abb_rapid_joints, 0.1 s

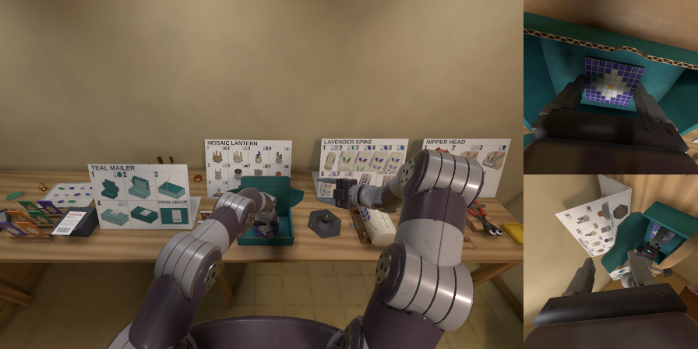R joints 25 33 19 101 -88 -55 -31, 551 -220 277, 61 62 -49, -63 0 -78, 60. L joints -24 64 29 47 -6 31 30, 552 -16 22, 15 0 -99, -1 100 -1, 87. Torso joints 783. Base. Camera 26 -2 863, 72 0 -70, 0 -100 0
T_ROB_R: MoveAbsJ [25.4,32.8,18.6,100.6,-88.3,-55.1,-30.9], vmax, fine, tool0;
T_ROB_R: g_MoveTo 60.0;
T_ROB_L: MoveAbsJ [-24.0,64.4,29.0,47.2,-6.5,31.1,29.8], vmax, fine, tool0;
T_ROB_L: g_MoveTo 87.4;
Set_torso [783.3];
Set_base [0.0,0.0,0.0];

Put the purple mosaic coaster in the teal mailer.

T_ROB_R: MoveAbsJ [25.4,32.8,18.7,100.6,-88.2,-55.1,-31.0], vmax, fine, tool0;
T_ROB_L: MoveAbsJ [-23.5,61.5,30.4,49.6,-4.9,29.6,27.7], vmax, fine, tool0;
T_ROB_L: g_MoveTo 94.0;
Set_base [0.1,0.0,0.0];
